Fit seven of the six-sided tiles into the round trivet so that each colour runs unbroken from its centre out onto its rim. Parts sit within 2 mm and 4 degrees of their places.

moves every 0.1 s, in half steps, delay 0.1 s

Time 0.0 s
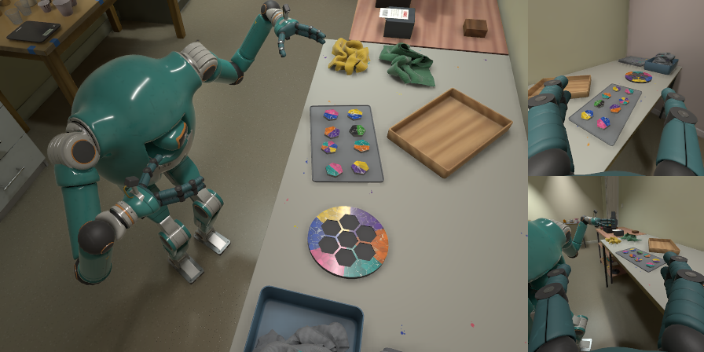C551 R438669392561506579579496439126t500425646i512574647m488574647e367730359 L521672527544506410410506456126t500575645i512426647m488426647e453729572

hold
R500494500e489488494 L500494500
R498478502e471466487 L498480500500500498500e500484500
R496460503498500498500e463444486 L496462503e500468500
R496448503e466430490 L496448503498500498500e502456502
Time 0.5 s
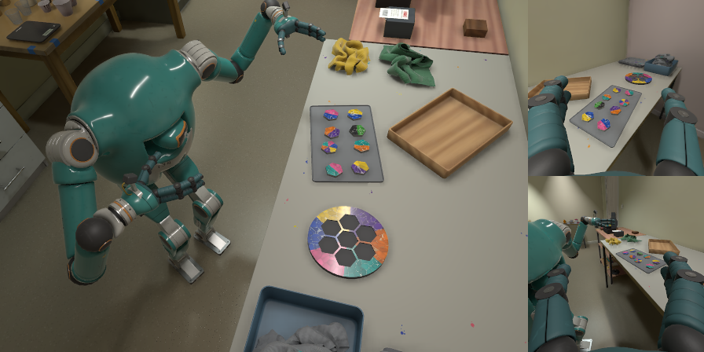C551 R437665392561507579579496439126t500425646i512574647m488574647e365727358 L521668527544506410410507456126t500575645i512426647m488426647e453728572

R498440500500500498500e470424491 L498442502e505450505
R498448500e475434498 L500450500e503454504
R498456500e481444506 L500458500500500500500e500458500
R500460500500500500500e481446510 L498462500e498462500
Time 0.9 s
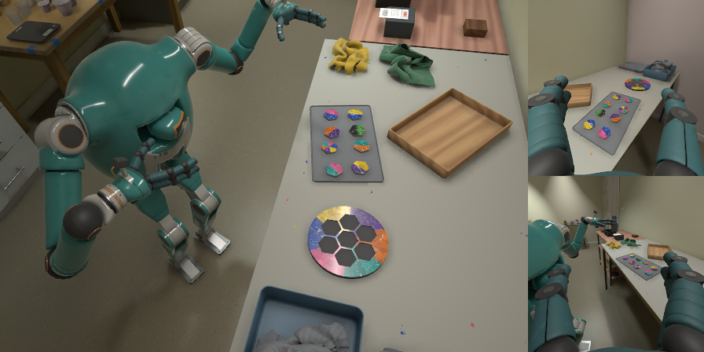C551 R437653393561506579579494439126t500425646i512574647m488574647e358711356 L520656527544504410410507456126t500575645i512426647m488426647e454718573

R500462502e482444511 L498460500e496460503
R502470500e479448516 L502468500e494460503
R504482497502500502500e478456522 L506480497502500502500e490466502
R505502495503500504500e482476515 L505500495505500503500e489480504
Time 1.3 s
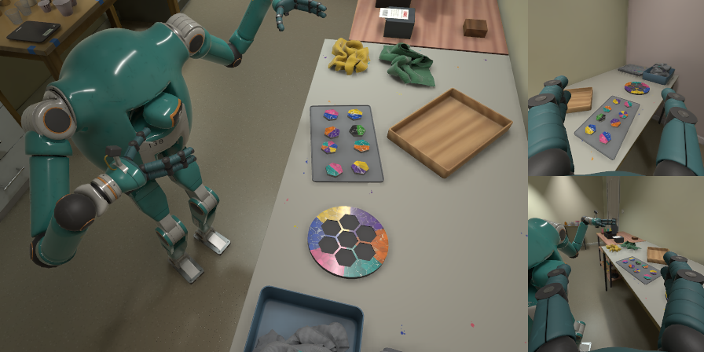C551 R437645393561506579579494440126t500425646i512574647m488574647e354699358 L520648527544504410410507456126t500575645i512426647m488426647e453709573

R505510495 L503508495e493492505
R504508497
hold
hold
